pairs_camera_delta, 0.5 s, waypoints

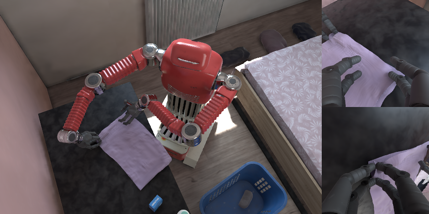R -375 203 1690, 47 21 86, 61 -78 -14, 0, tips 18 -7 147, 18 7 148, -18 5 147, -18 -5 147. L -227 58 1756, -68 41 61, 11 -77 63, 60, tips 18 38 147, 18 -38 147, -18 -38 147, -18 37 146. Camera 2355, 2 -47 -88

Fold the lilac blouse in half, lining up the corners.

R: position x=+0 y=+1 z=+3 rotation rx=+0.4 ry=-0.4 rz=+0.2 thumb thumb_x=+0 thumb_y=+28 thumb_z=-17 index index_x=+0 index_y=-40 index_z=-28 middle middle_x=+0 middle_y=-36 middle_z=-26 ring ring_x=+0 ring_y=+35 ring_z=-25 | L: position x=+3 y=-4 z=+3 rotation rx=+0.0 ry=+0.0 rz=+0.0 thumb thumb_x=+0 thumb_y=+0 thumb_z=+0 index index_x=+0 index_y=+0 index_z=+0 middle middle_x=+0 middle_y=+0 middle_z=+0 ring ring_x=+0 ring_y=+2 ring_z=+0
